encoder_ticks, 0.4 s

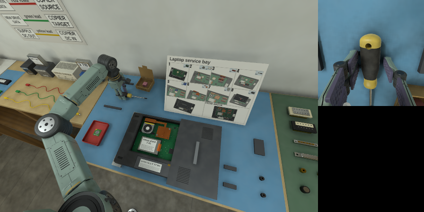R joints -60 100 89 75 81 94 72, 790 223 883, 0 0 -100, 100 3 0, 46. Torso joints 617. Base. Camera 342 -226 1562, 50 25 -83, 28 -95 -12
1370,3186,3057,2903,2966,3117,2869,46,617,0,0,2048

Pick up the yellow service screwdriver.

1369,3186,3057,2904,2966,3116,2868,6,617,0,0,2048
